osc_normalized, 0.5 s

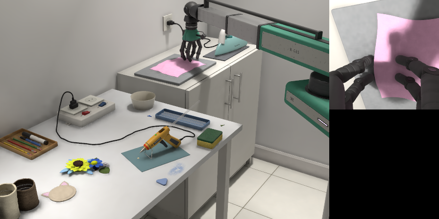R 258 -873 840, 0 0 -100, 84 55 0, 40, tips 18 -28 147, 18 28 147, -18 28 147, -18 -28 147. Camera 931 1190 1555, -22 -88 -42, -97 26 -2

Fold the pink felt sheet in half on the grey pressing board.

[0.000, 0.000, -0.050, 0.000, 0.000, 0.000, 0.36, 0.000, 0.000, 0.000, 0.000, 0.000, 0.000, 0.000, 0.000, 0.000, 0.000, 0.000, 0.000]
